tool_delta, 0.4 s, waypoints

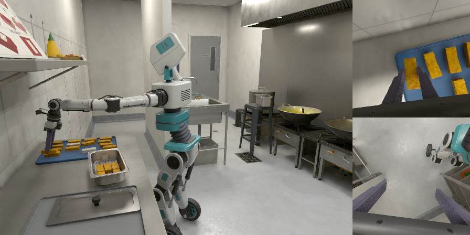R -14 132 2232, 0 100 0, -42 0 -91, 128. L -727 477 1267, -26 97 -4, -18 -1 98, 32. Base. Camera 555, 0 23 97, 100 1 0

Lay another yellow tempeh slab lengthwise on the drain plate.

R500500500 L460458461494500522498 B500500500
